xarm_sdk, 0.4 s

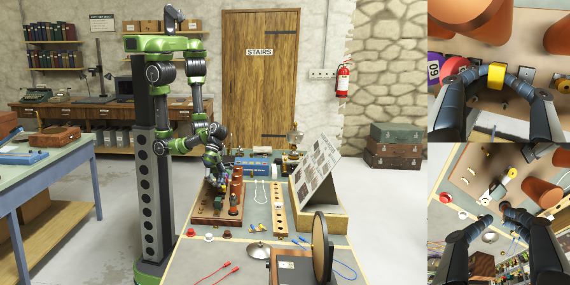R 415 -349 190, 22 0 -97, 46 88 11, 18, tips 0 -18 145, 12 17 147, -12 17 146. L 378 -170 77, 14 22 -97, 25 -95 -18, 19, tips 0 15 141, 12 -21 146, -12 -22 146. Base. Camera 879 -1680 801, -32 90 -29, 94 34 -1
right.set_servo_cartesian([414.5, -349.3, 190.2, 173.8, 11.3, 150.9])
right.set_gripper_position(124)
right.move_thumb(0.0, -18.4, 145.2)
right.move_index(11.5, 17.1, 146.7)
right.move_middle(-11.5, 17.1, 146.3)
left.set_servo_cartesian([377.6, -169.9, 76.7, -169.6, -10.5, 12.6])
left.set_gripper_position(127)
left.move_thumb(0.0, 14.6, 141.1)
left.move_index(11.5, -21.3, 145.7)
left.move_middle(-11.5, -21.6, 145.7)
base.move(0.0, 0.0, 0.0)

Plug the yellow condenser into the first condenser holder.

right.set_servo_cartesian([416.2, -350.8, 189.4, 173.8, 11.2, 150.9])
right.set_gripper_position(122)
right.move_thumb(0.0, -17.9, 145.2)
right.move_index(11.5, 17.0, 146.7)
right.move_middle(-11.5, 17.2, 146.3)
left.set_servo_cartesian([377.0, -167.5, 78.4, -169.4, -10.1, 12.6])
left.set_gripper_position(28)
left.move_thumb(0.0, -12.3, 127.1)
left.move_index(11.5, 7.3, 134.4)
left.move_middle(-11.5, 6.0, 135.1)
base.move(0.0, -0.1, 0.0)
